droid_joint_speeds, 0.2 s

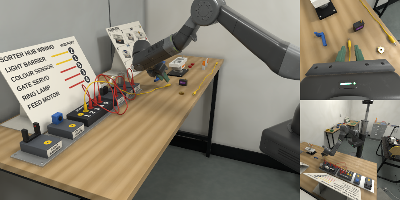R joints -26 72 48 -42 77 -59, 746 122 50, 14 -66 -73, -98 -21 0, 28. Torso joints 460. Base. Camera -293 855 465, 78 -49 -39, -53 -85 0

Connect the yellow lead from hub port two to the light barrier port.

[0.04, 0.03, 0.00, -0.02, -0.05, -0.01, 0.75, 0.000, 0.000, 0.000, 0.00]
